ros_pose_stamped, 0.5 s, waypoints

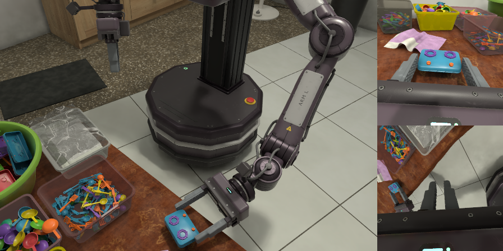R 487 77 219, 25 27 -93, -64 -67 -37, 13. L 605 447 39, 94 -30 -18, -31 -95 -1, 77. Camera 873 672 647, -55 -48 -68, -67 74 2
right_pose: {position: {x: 0.4872, y: 0.0772, z: 0.2187}, orientation: {x: -0.913, y: 0.364, z: -0.067, w: 0.175}}
right_gripper: {position: 0.0126}
left_pose: {position: {x: 0.6048, y: 0.4474, z: 0.0386}, orientation: {x: 0.759, y: -0.123, z: 0.632, w: 0.097}}
left_gripper: {position: 0.0769}

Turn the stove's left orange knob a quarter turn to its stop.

right_pose: {position: {x: 0.4985, y: 0.0993, z: 0.2183}, orientation: {x: -0.764, y: 0.618, z: -0.012, w: 0.185}}
left_pose: {position: {x: 0.5564, y: 0.3664, z: 0.1175}, orientation: {x: 0.760, y: -0.210, z: 0.611, w: 0.073}}
left_gripper: {position: 0.0673}
